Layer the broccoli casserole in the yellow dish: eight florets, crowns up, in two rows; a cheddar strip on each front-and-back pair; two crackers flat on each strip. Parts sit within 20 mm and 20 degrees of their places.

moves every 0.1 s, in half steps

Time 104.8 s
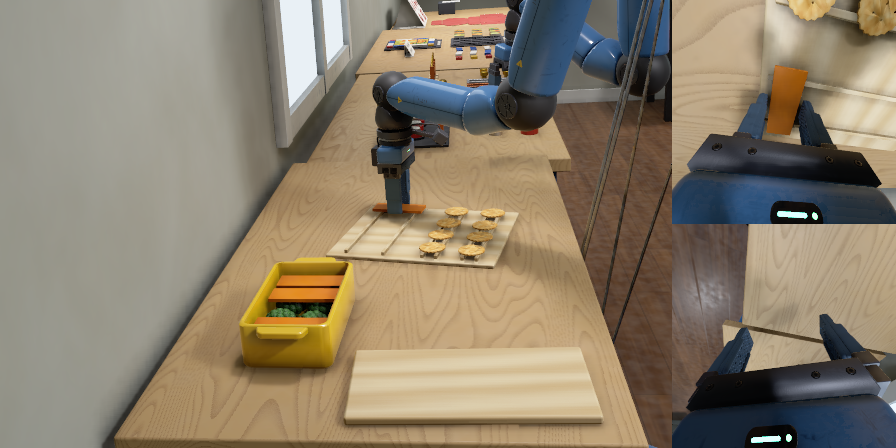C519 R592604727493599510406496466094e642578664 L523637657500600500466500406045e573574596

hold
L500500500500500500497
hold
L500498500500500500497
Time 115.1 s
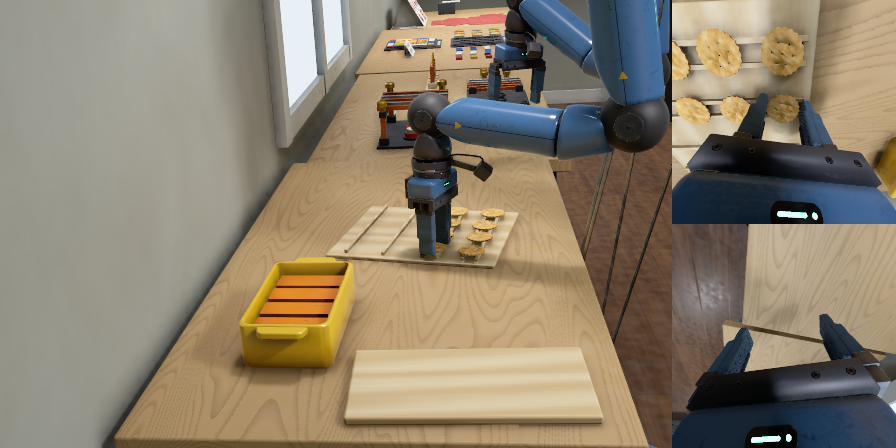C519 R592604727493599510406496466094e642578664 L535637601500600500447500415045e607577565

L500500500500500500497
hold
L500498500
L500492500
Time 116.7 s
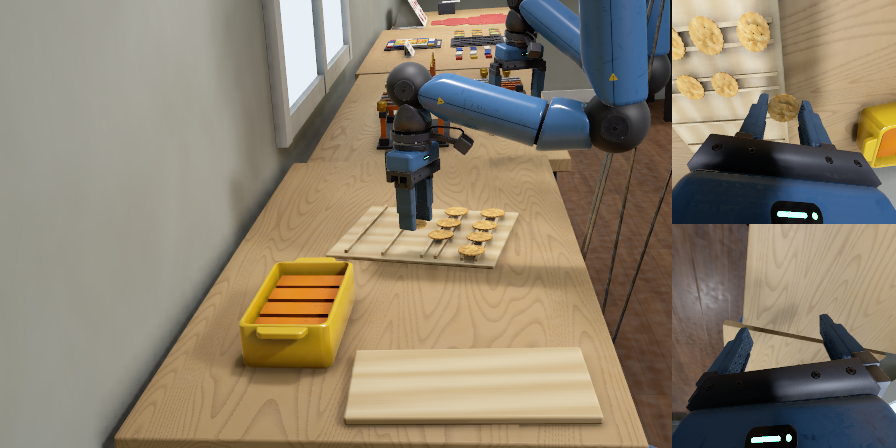C519 R592604727492599510406496466094e642578664 L525622593500600500442500418043e601578570

L418488435500512500500
L417496432500512500500
L416500434498514499500
L416500434497514501500
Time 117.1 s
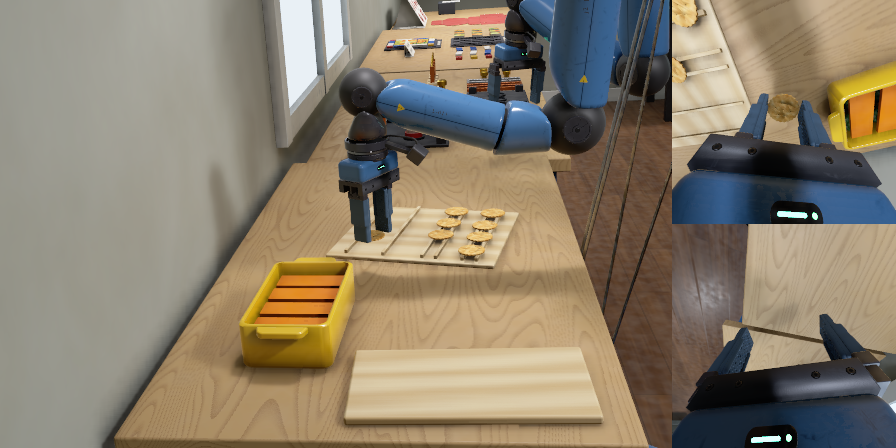C519 R592604727493599510406496466094e642578664 L506621578501600500434501425043e586579573

L419498433499514502500
L419498433499514502500
L418500435499512502500
L422500438498512499500
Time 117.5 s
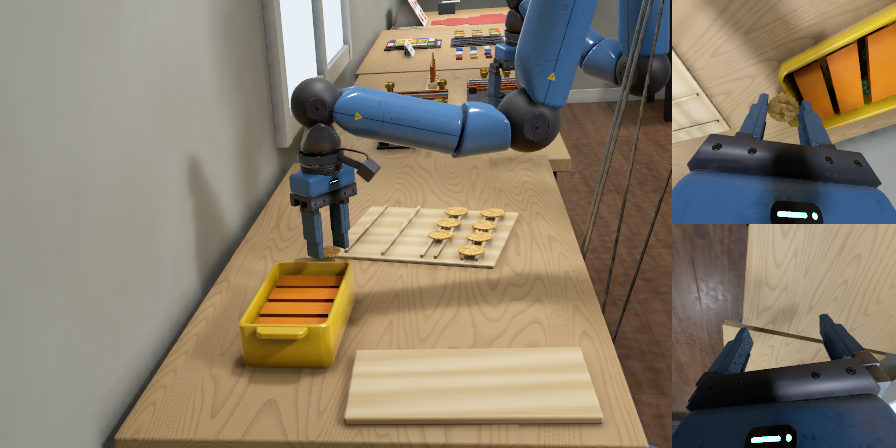C519 R592604727493599510406496466094e642578664 L488621563500600500427501431043e569576571

L430500445498512499500
L446500459499508502500
L466498474499504502500
L485498487
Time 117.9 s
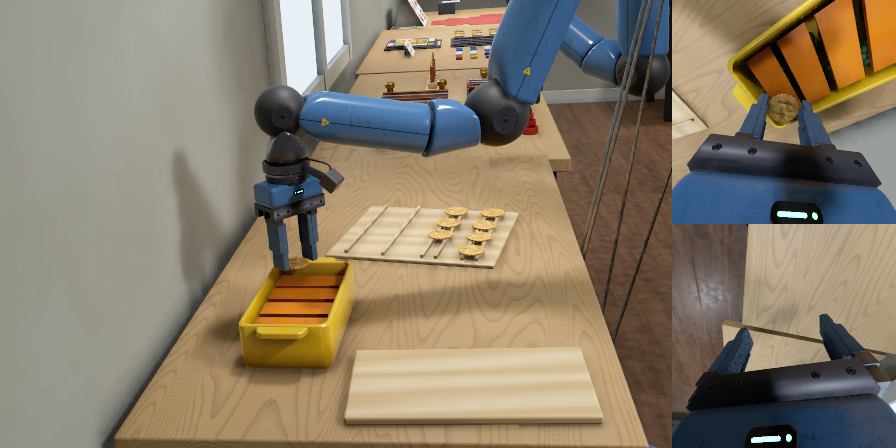C519 R592604727493599510406496466094e642578664 L478621555501600500424500435043e557572567

L497498497
hold
hold
L500500500500502500500
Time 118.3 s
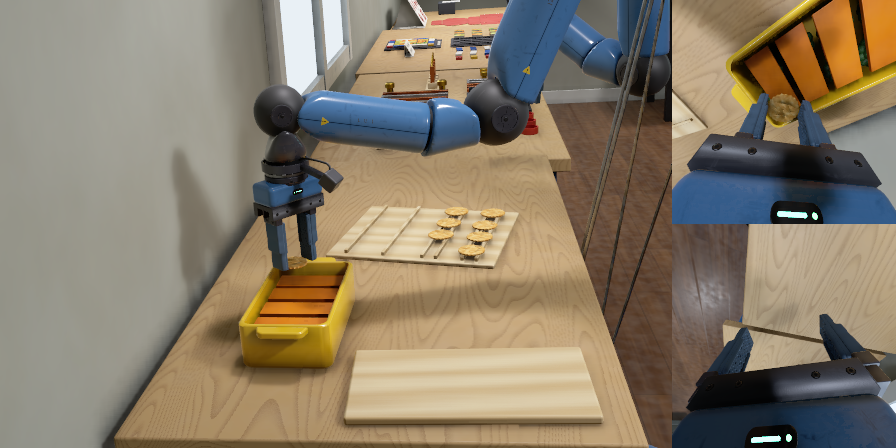C519 R592604727493599510406496466094e642578664 L478621555500600500424500436043e556571567

hold
L500510500
L499528502
L499534502
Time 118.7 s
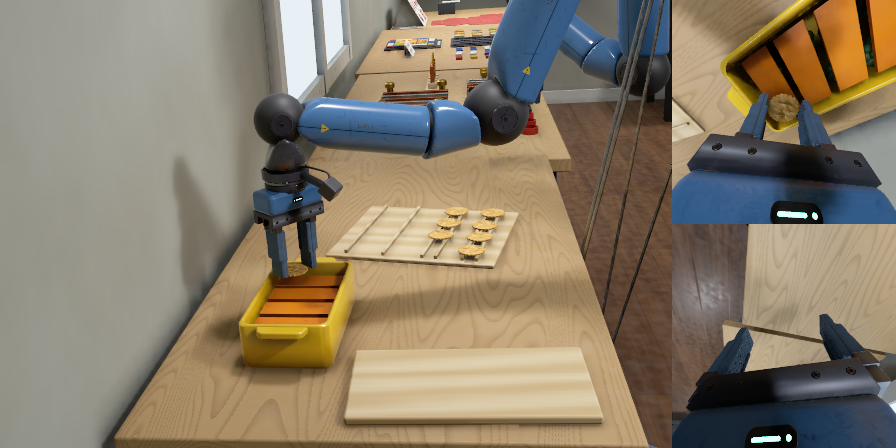C519 R592604727493599510406496466094e642578664 L478625555500600500423500436043e556571567

L500522500
L500510500
hold
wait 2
L500500500500500500506
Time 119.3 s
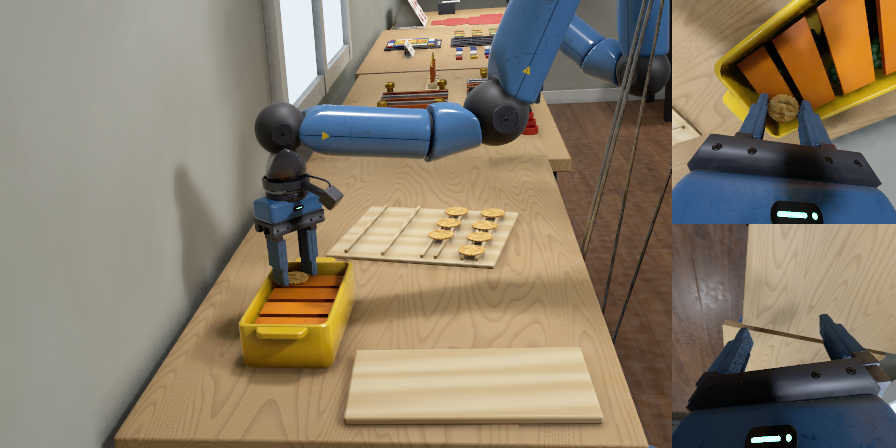C519 R592604727493599510406496466094e642578664 L478628555500600500423500436043e556571567

hold
hold
hold
L500490500
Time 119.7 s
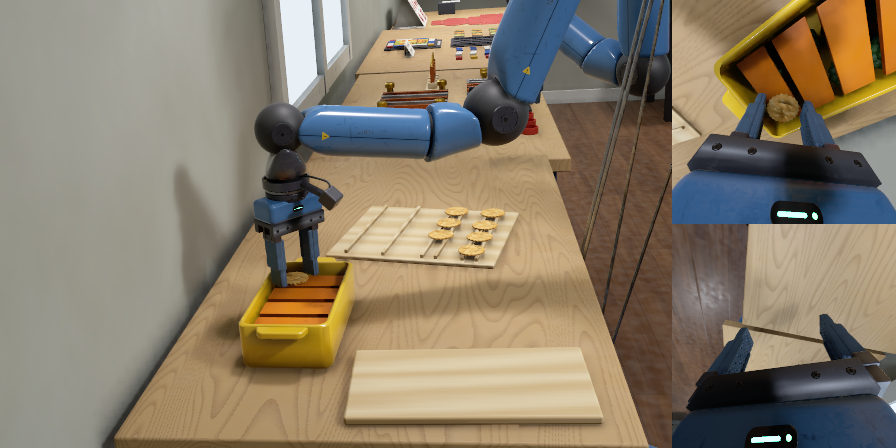C519 R592604727493599510406496466094e642578664 L478628555500600500423500436049e556571567

L500472500
L509464505
L523470512500502500500
L544480525500506500500
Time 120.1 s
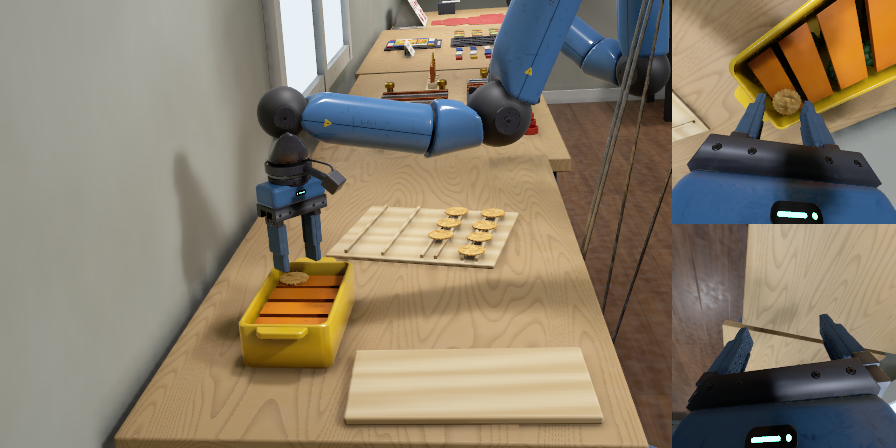C519 R592604727493599510406496466094e642578664 L480621556500600500423500437049e558572568

L566490537500510500500
L578496545500512500500
L585498549500512500500
L587500550501512498500
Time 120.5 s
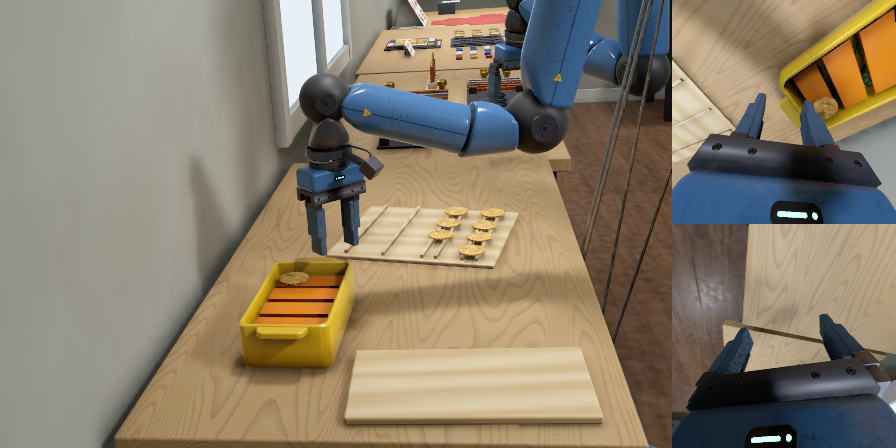C519 R592604727493599510406496466094e642578664 L496620566499600499418499443049e574577572

L587502550501512498500
L587504550501512498500
L587510550501514498500
L585514549502514501500
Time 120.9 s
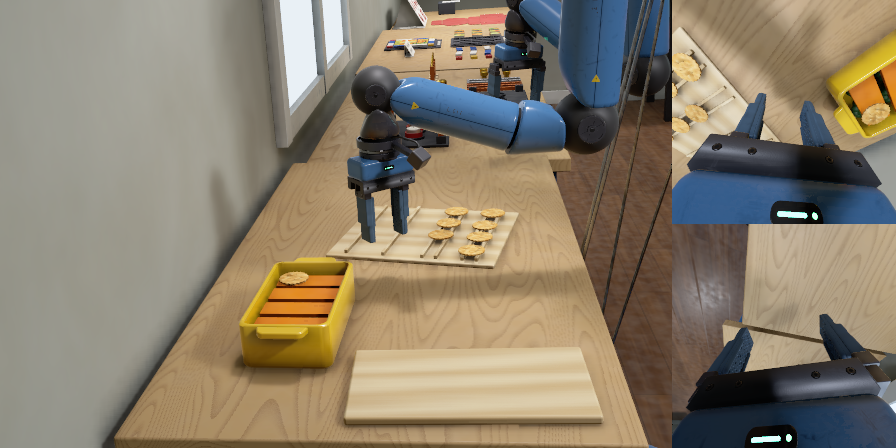C519 R592604727493599510406496466094e642578664 L515621577500600499412500452049e593579573

L585518547502512501500
L585522547501512498500
L585522549501512498500
L581518548500512500500
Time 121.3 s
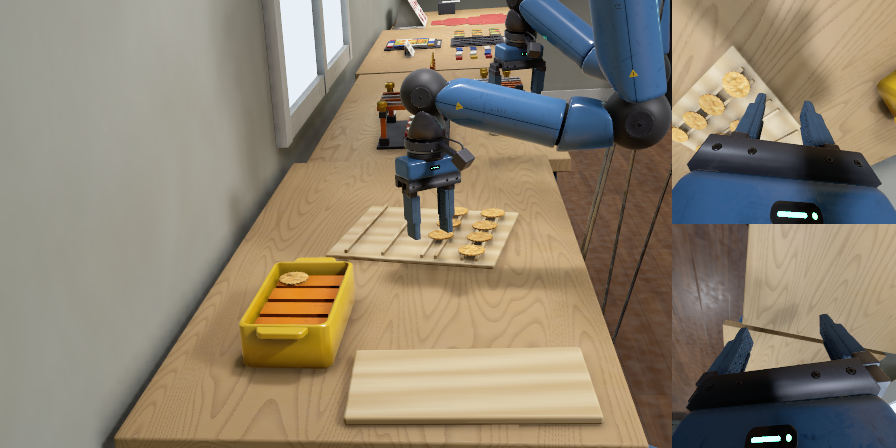C519 R592604727493599510406496466094e642578664 L534625588500600499408500460049e611577568

L574514544502512501500
L562510535503508499500
L544504525501506498500
L524500516
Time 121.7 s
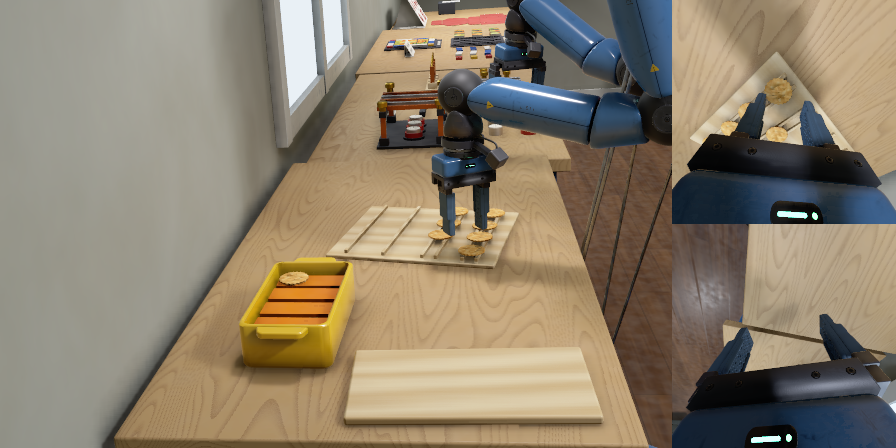C519 R592604727493599510406496466094e642578664 L548627596500600499406500467049e618574559

hold
hold
L500500500
hold
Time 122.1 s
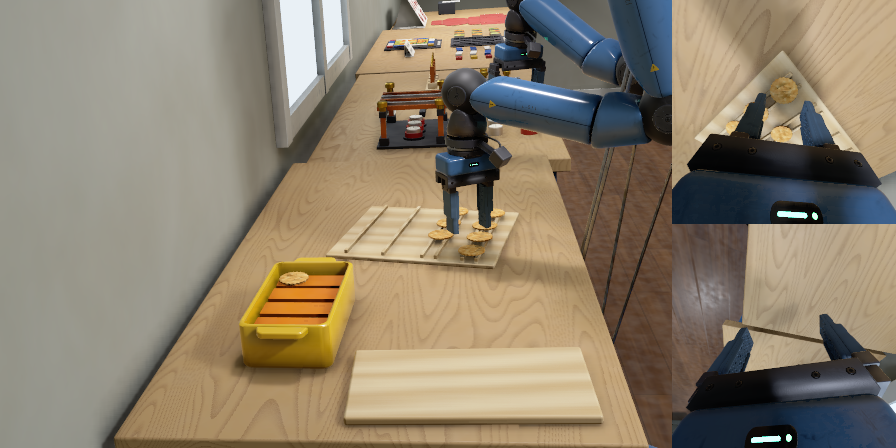C519 R592604727493599510406496466094e642578664 L549627597500600500406500467049e619573558

L502510501500500500503
L502528501
L502538501
L500534500
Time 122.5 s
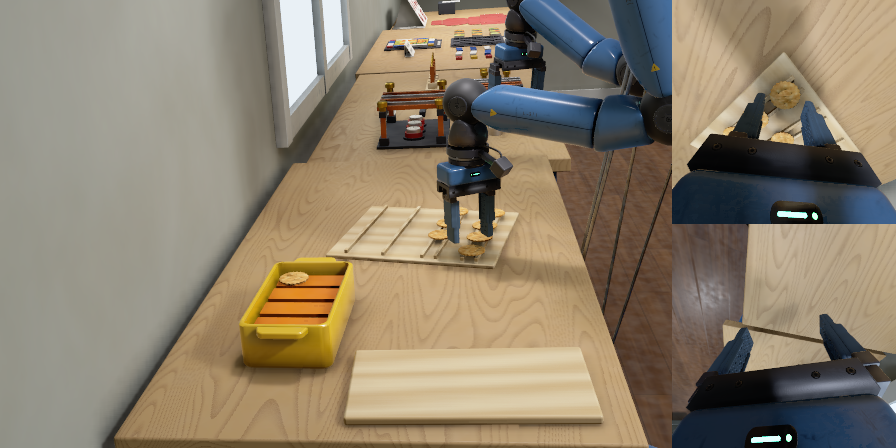C519 R592604727493599510406496466094e642578664 L550633597500600499406500467052e619573557

L500526500
L499516502
L500508500
hold
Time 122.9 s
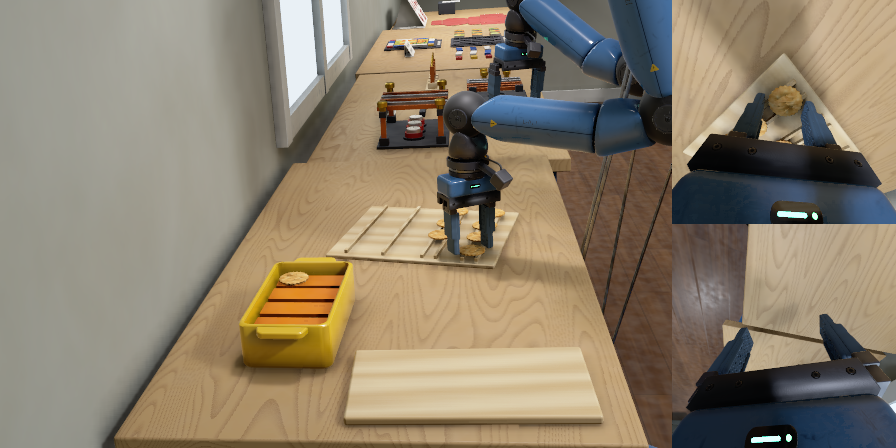C519 R592604727493599510406496466094e642578664 L550637597500600500405500467052e619573558

L500500500
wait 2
L500500500
hold
L498500499
hold
L500500500
